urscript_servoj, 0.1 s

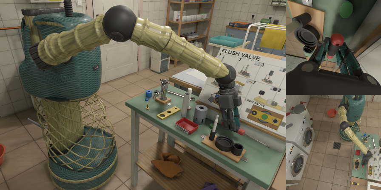R joints 116 11 39 71 110 53 -108, 991 -97 69, 34 -15 -93, 39 92 0, 32. Torso joints 514. Camera 880 -894 587, -33 81 -48, 92 40 3
servoj([2.0291, 0.1975, 0.6890, 1.2423, 1.9231, 0.9333, -1.8805])
rq_move(182)
set_torso([0.514])

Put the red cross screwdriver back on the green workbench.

servoj([1.9968, 0.1910, 0.6751, 1.2413, 1.8858, 0.8888, -1.8538])
rq_move(253)
